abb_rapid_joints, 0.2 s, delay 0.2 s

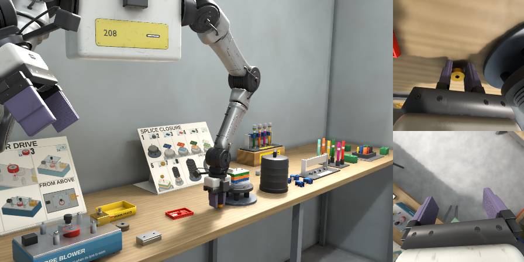R joints 25 21 3 104 50 -104 132, 545 -285 438, 34 46 -82, 88 -46 10, 94. L joints -38 52 -49 93 -6 -32 83, -55 376 25, 0 0 -100, -19 98 0, 27. Torso joints 701. Base. Camera 1092 -363 502, -86 48 -15, 49 87 1
T_ROB_R: MoveAbsJ [25.1,20.7,2.8,104.3,50.0,-103.8,131.6], vmax, fine, tool0;
T_ROB_R: g_MoveTo 94.0;
T_ROB_L: MoveAbsJ [-37.8,52.3,-49.5,92.9,-6.2,-32.1,82.5], vmax, fine, tool0;
T_ROB_L: g_MoveTo 27.3;
Set_torso [700.7];
Set_base [0.0,0.0,0.0];

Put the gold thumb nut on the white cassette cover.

T_ROB_L: MoveAbsJ [-48.5,63.0,-44.5,109.4,-9.6,-37.6,89.3], vmax, fine, tool0;
T_ROB_L: g_MoveTo 21.4;
Set_base [-0.1,0.2,0.0];
